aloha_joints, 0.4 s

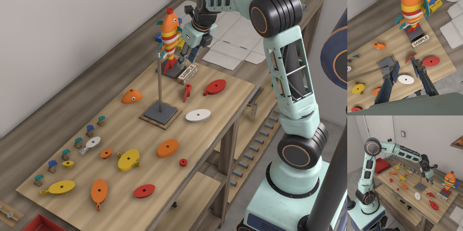R joints 0 19 -34 105 22 43 -29, 516 -239 202, 32 -9 -94, -28 -96 0, 41. Torso joints 353. Base. Camera -76 821 1121, 37 -61 -70, -85 -52 0
[0.003, 0.325, -0.589, 1.824, 0.388, 0.749, -0.505, 0.30, 0.353, 0.000, 0.000, 0.000]

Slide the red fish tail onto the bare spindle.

[0.185, 0.372, -0.461, 1.782, 0.501, 0.811, -0.938, 0.30, 0.353, 0.000, 0.000, 0.000]
